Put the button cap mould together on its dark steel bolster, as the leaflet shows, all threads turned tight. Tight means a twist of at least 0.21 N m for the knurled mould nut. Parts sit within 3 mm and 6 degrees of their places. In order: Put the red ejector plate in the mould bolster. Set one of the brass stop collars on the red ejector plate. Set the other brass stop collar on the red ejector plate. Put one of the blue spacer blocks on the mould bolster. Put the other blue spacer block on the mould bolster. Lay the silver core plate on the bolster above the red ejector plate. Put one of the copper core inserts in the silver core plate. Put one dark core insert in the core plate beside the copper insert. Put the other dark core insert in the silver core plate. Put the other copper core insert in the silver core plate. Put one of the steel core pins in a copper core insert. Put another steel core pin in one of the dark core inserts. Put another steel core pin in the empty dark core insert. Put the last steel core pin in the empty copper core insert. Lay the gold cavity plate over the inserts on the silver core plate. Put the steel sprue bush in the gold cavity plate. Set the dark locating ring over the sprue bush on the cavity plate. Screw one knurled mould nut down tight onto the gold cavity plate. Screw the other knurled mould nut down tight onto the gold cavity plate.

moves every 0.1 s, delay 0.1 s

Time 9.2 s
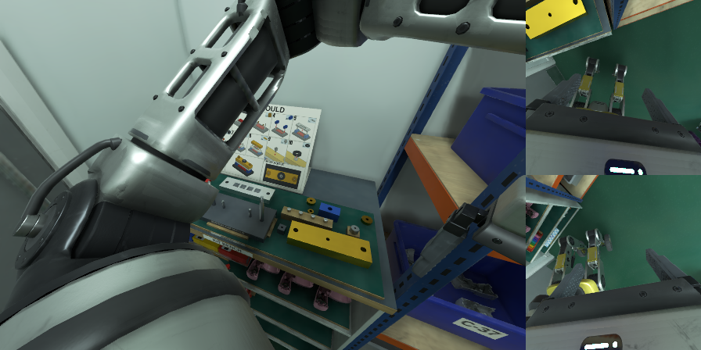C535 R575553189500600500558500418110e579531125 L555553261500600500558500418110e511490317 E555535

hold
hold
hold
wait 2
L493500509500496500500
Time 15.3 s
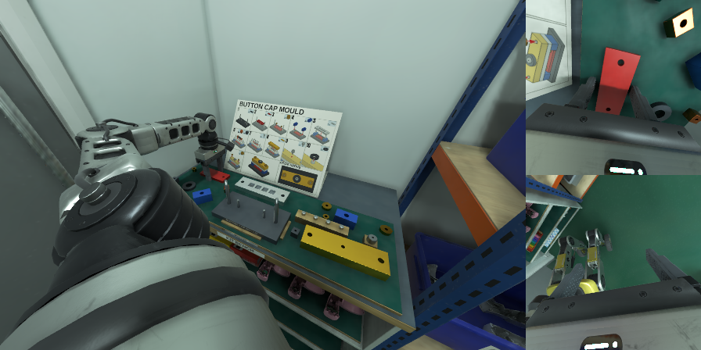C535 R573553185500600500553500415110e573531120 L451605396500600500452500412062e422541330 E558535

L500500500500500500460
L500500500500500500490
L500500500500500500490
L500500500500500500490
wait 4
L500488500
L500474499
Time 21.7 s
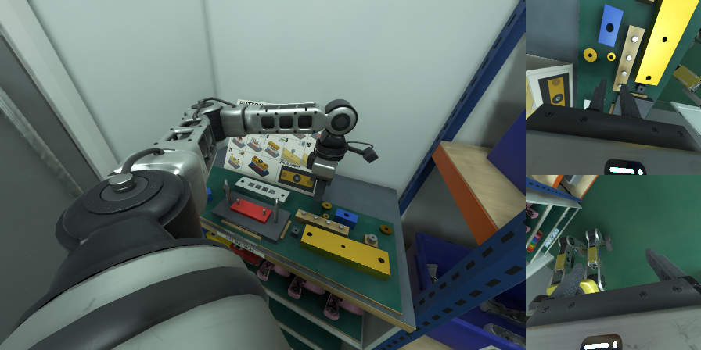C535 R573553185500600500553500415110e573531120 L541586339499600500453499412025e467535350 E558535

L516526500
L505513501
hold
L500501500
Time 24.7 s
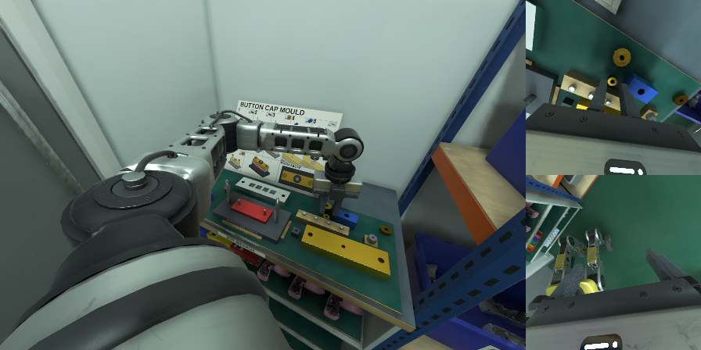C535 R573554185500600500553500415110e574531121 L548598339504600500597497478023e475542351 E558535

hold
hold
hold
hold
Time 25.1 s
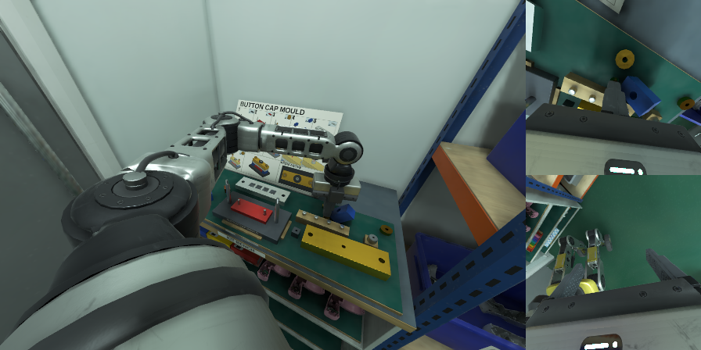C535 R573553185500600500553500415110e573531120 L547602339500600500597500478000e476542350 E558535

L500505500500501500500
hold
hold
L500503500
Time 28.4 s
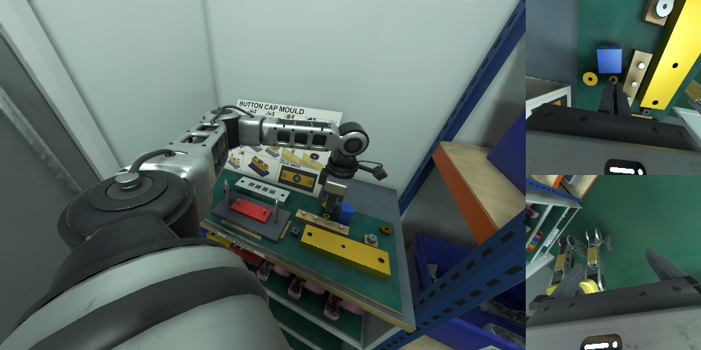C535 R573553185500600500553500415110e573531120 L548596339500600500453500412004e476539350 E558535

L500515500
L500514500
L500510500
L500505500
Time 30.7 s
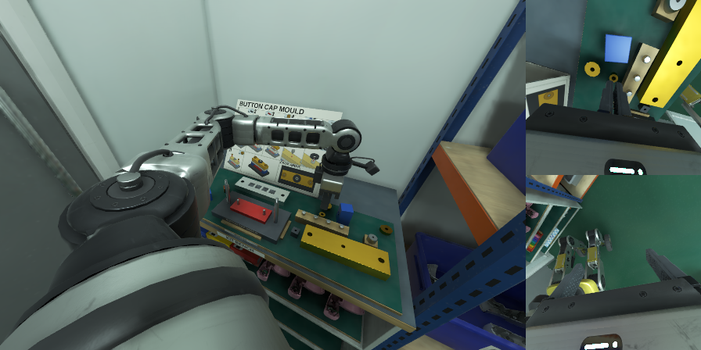C535 R573553185500600500553500415110e573531120 L544594340500600500466500406004e473539350 E558535

L500502500500454500500
L500503500500453500500
L501503500500454500500
L500503500500457500500
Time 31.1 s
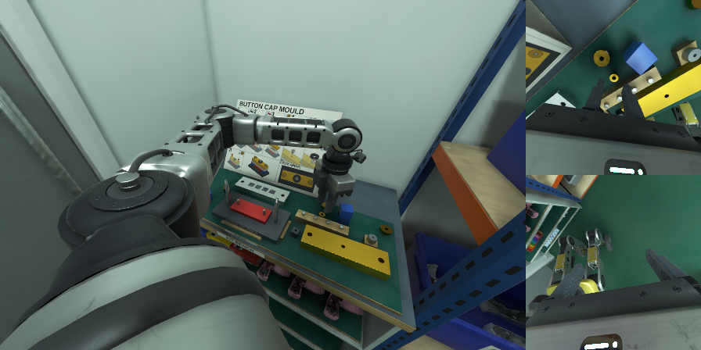C535 R573553185500600500553500415110e573531120 L544594340500600500530500405032e473539350 E558535

L500503500500467500500
L500502500500480500500
L500501500500491500500
L500500500500497500500
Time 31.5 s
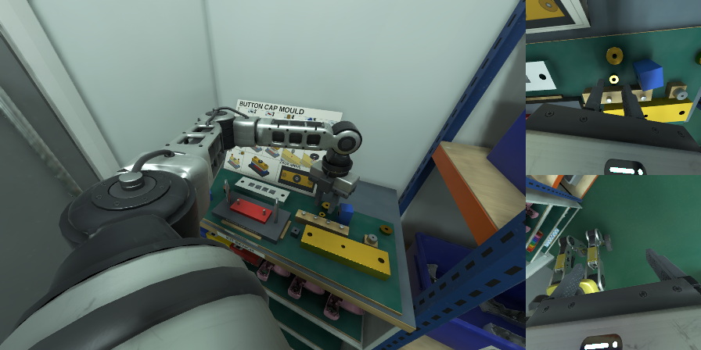C535 R573553185500600500553500415110e573531120 L545595340500600500571500430032e473540350 E558535

hold
hold
L501509500e501500500
L501519499e501502500
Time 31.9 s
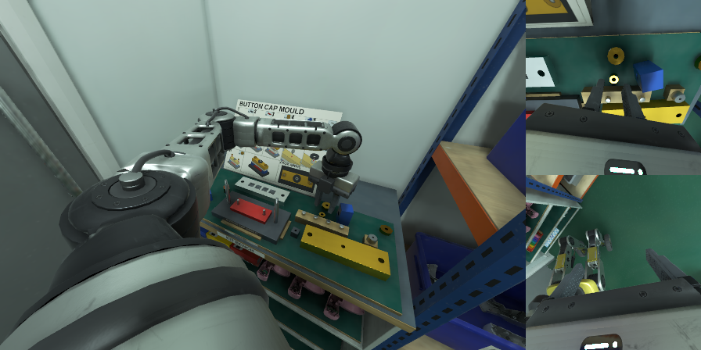C535 R573553185500600500553500415110e573531120 L545595340500600500573500432032e473540350 E558535

L500521500
L500517500
L500511500
L500508500
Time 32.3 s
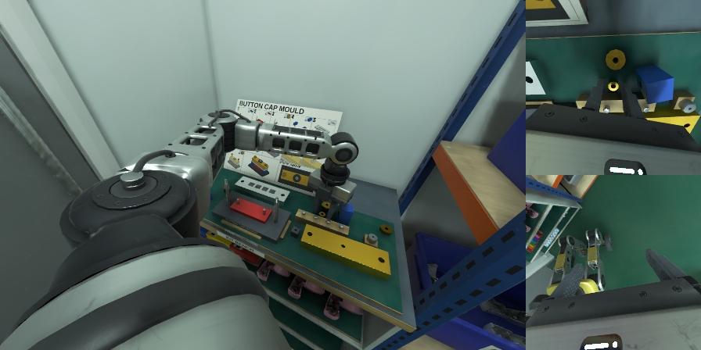C535 R573553185500600500553500415110e573531120 L545602340500600500573500432032e474541350 E558535

hold
hold
L500500500500500499468
hold
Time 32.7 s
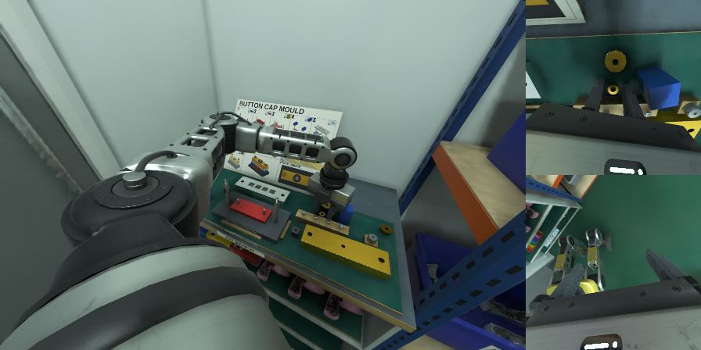C535 R573553185500600500553500415110e573531120 L545604340500600500573500432032e474542350 E558535

L500500500500500500500
hold
hold
hold
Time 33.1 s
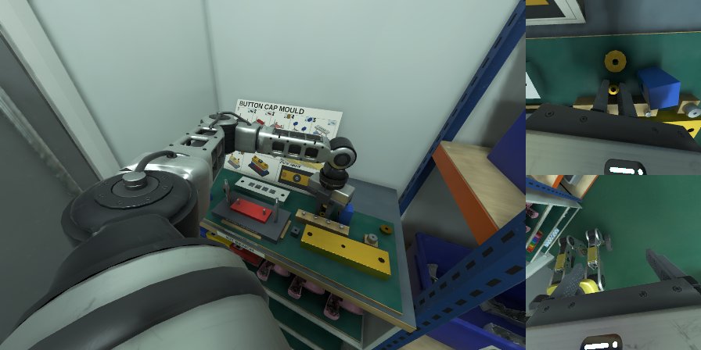C535 R573553185500600500553500415110e573531120 L545604340500600500573500432017e474542350 E558535

L500488500
L499474500
L496456500500502500500
L491444499500506500500
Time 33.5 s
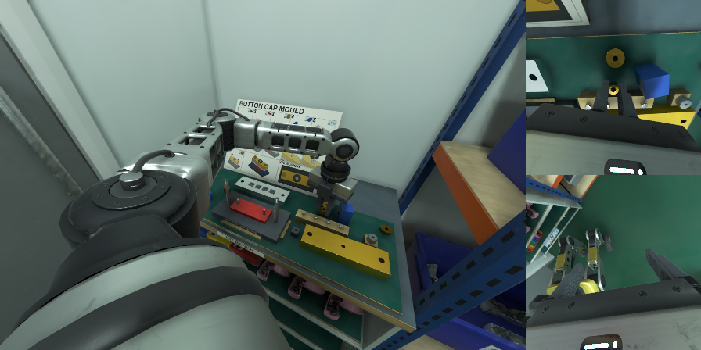C535 R573553185500600500553500415110e573531120 L544597340500600500573500431017e473540350 E558535

L477444497500515500500
L460453496500524501500
L446469495500533501500
L438485495500539501500
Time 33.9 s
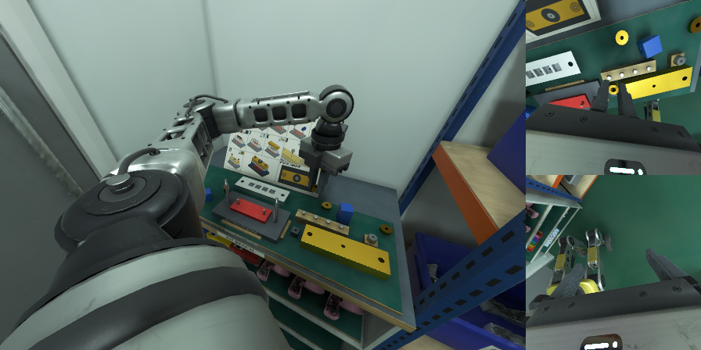C535 R573553185500600500553500415110e573531120 L532575339501600501552500414017e464534350 E558535

L435495494499541501500
L438501494499539501500
L453508495500529501500
L471515497500518501500
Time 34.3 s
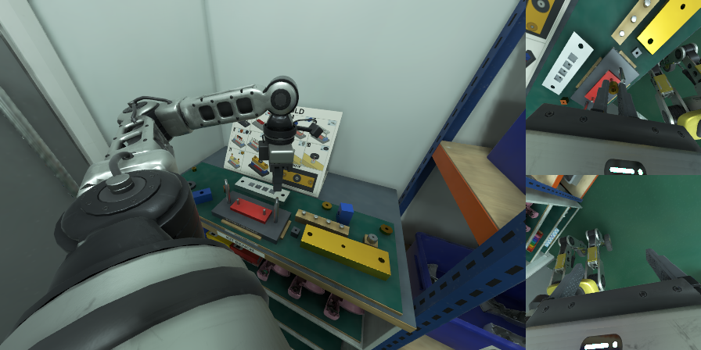C535 R573553185500600500553500415110e573531120 L506573337501600500498500400017e438534342 E558535

L487528499500509501500
L496539500
L499534500
L500522500
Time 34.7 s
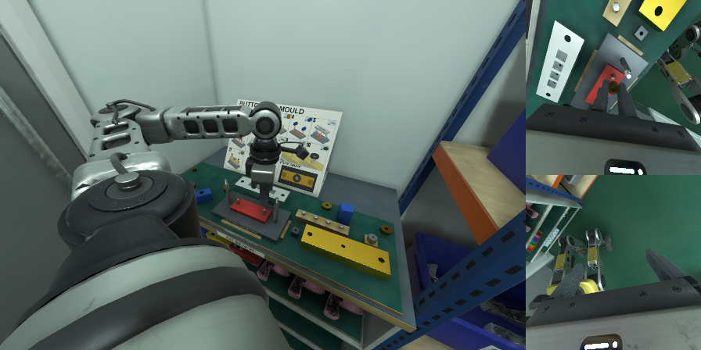C535 R573553185500600500553500415110e573531120 L501586336499600500486500401017e429533337 E558535

L500511500
hold
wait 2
L500501500
L499503500
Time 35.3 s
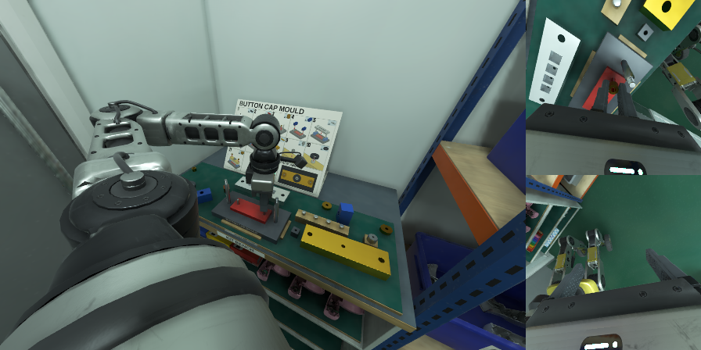C535 R573553185500600500553500415110e573531120 L501590336500600500486500401017e429533336 E558535

L499505500
L500505500
L500505500
L500506500
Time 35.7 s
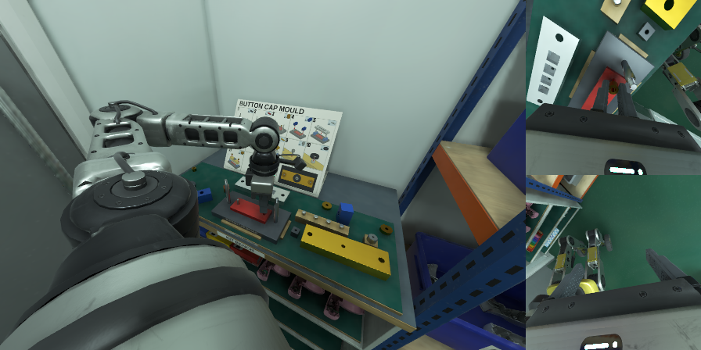C535 R573553185500600500553500415110e573531120 L501592336500600500486500401017e429533336 E558535

L500508500
L500510500
L500509500
L500506500
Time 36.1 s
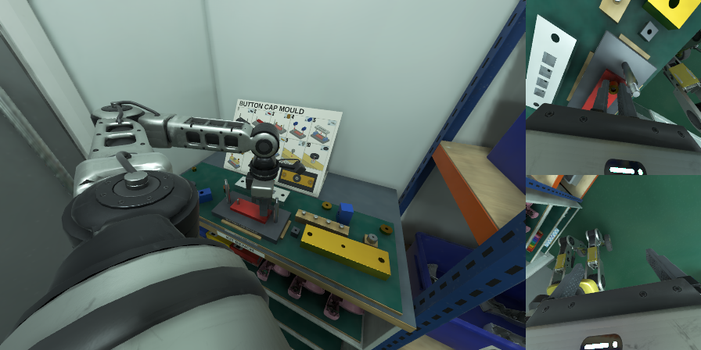C535 R573553185500600500553500415110e573531120 L501595336500600500486500401017e429533336 E558535

hold
hold
L500501500500500500510
hold
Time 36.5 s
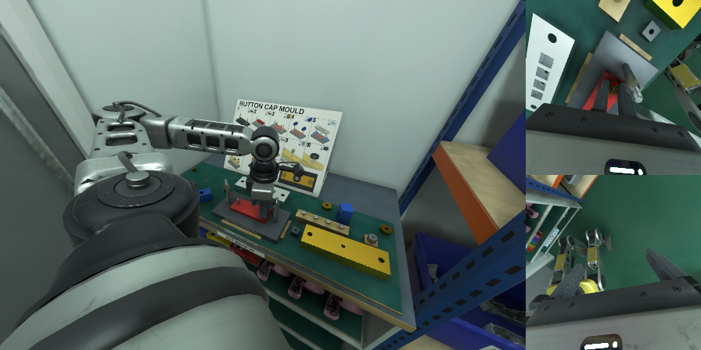C535 R573553185500600500553500415110e573531120 L501597336500600500486500401017e429533337 E558535

hold
hold
L500497500
L500486500
L497473502e495501497
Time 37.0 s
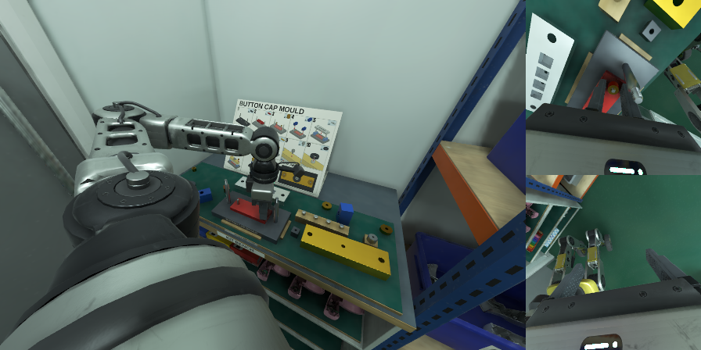C535 R573553185500600500553500415110e573531120 L501596336500600500486500401027e429533337 E558535

L488458512500498500500e488502492
L476450522500495500500e482502486
L464459533499492500500e477502480
L455476542499491500500e476502477
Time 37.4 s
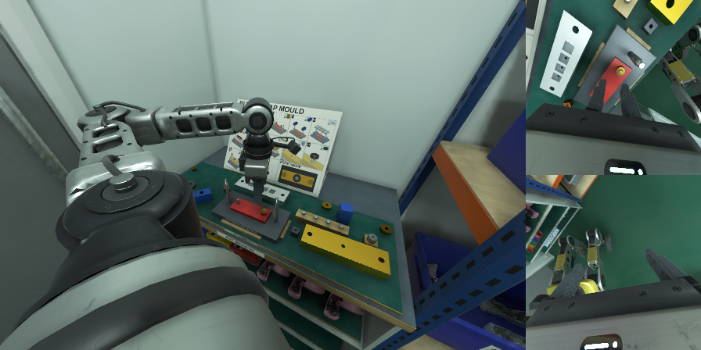C535 R573553185500600500553500415110e573531120 L495580341500600500490500401027e424534333 E558535

L450490547500490500500e477501477
L448497548501490500506e483501481
L448501548500489501500e488500486
L448503549500489501500e494499492
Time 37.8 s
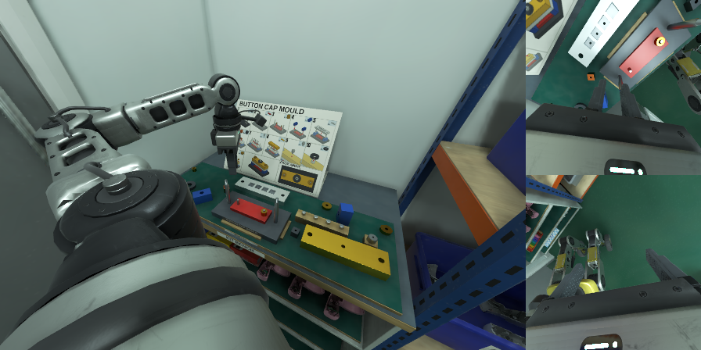C535 R573553185500600500553500415110e573531120 L475573360501600500504500400028e415535324 E558535

L448509549501490501500e497499497
L449516548501490501500e501499501
L451525546501490501500e504499506
L452532545501490501500e508500511
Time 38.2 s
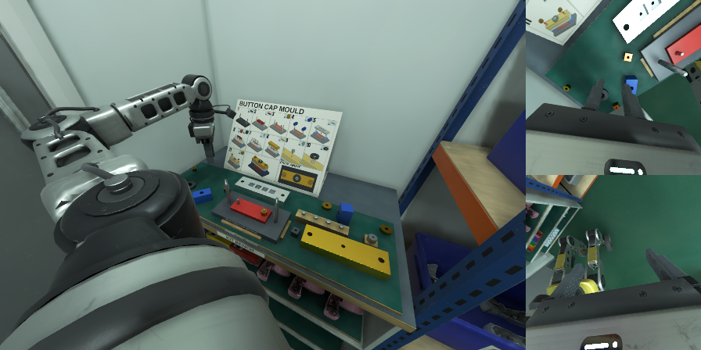C535 R573553185500600500553500415110e573531120 L454577381501600499519499402033e414534322 E558535

L453535544501490501500e514500517
L455533542501491501500e519501521
L464525533501493501500e520501521
L475516523501495502500e518501517
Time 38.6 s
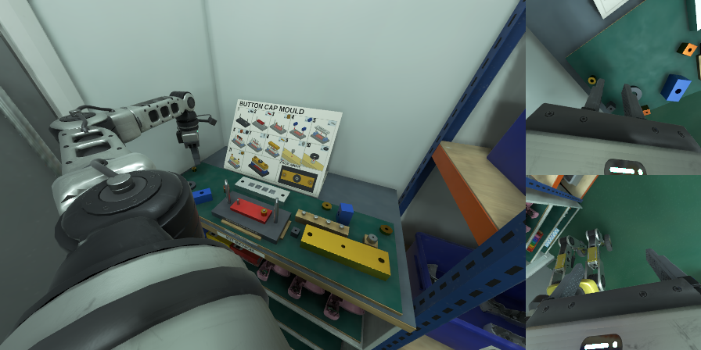C535 R573553185500600500553500415110e573531120 L434590399501600499533498406033e420535329 E558535

L487508513e511501509
L495503505
hold
hold
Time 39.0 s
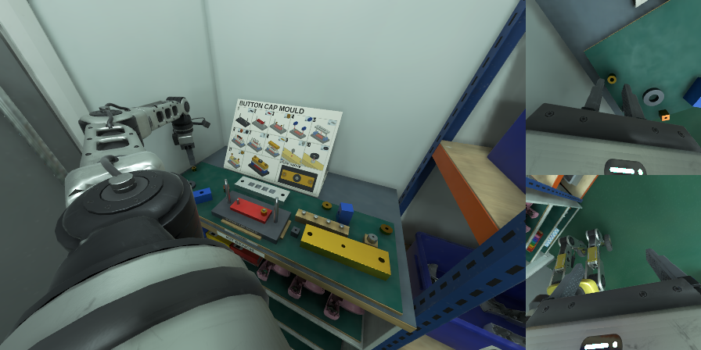C535 R573553185500600500553500415110e573530120 L427594405500600499537499407033e425535333 E558535

L500501501501492500500
L499501501501485500500
L498500500500483500500
L499500500500484500500
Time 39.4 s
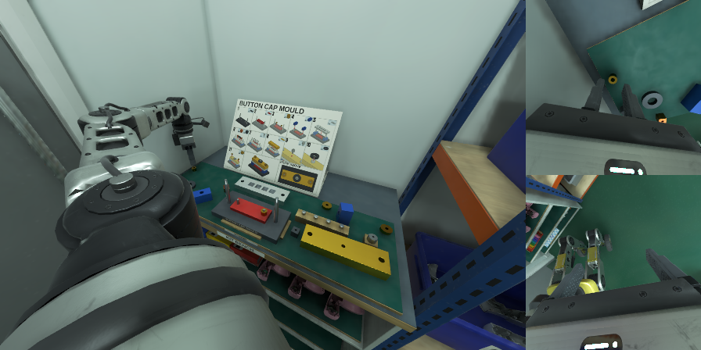C535 R573553185500600500553500415110e573530120 L427595405500600500547500412033e425535333 E558535

L500502501500490500500
L500506500
L500513500
L499519500500500500500
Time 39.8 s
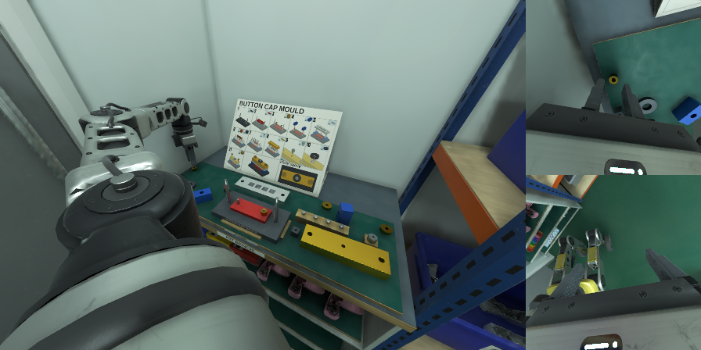C535 R573553185500600500553500415110e573530120 L427596405500600500560500420033e425535333 E558535

L500518500
L500512500
L500508500
L500506500
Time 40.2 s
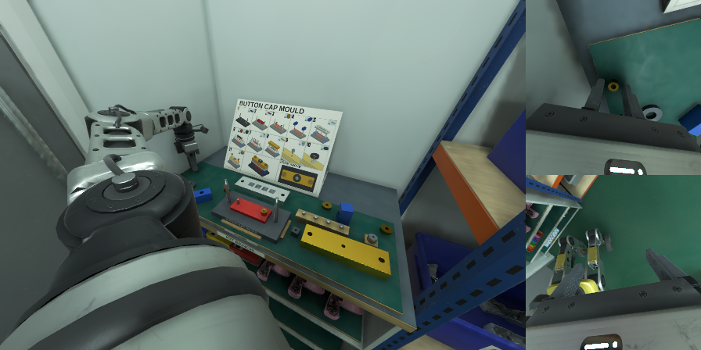C535 R573553185500600500553500415110e573530120 L427603405500600500560500420033e426535334 E558535

hold
L500501500
L500500500500500500468
hold
